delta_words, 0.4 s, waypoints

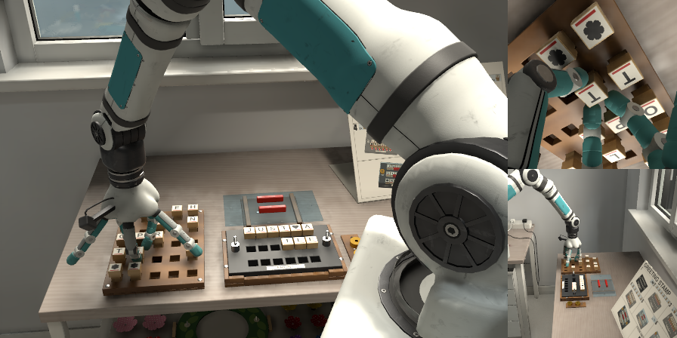R -222 572 733, 0 100 0, -9 0 100, 24, tips 0 -20 147, 111 -36 131, 11 16 147, -12 16 147, -112 -37 129. Base. Camera 1350, 0 48 88, 100 1 0

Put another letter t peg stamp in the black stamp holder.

R up 15 tipaway 0 close 4t500502500i499500501m499498500r501498499l503501503 B500500500
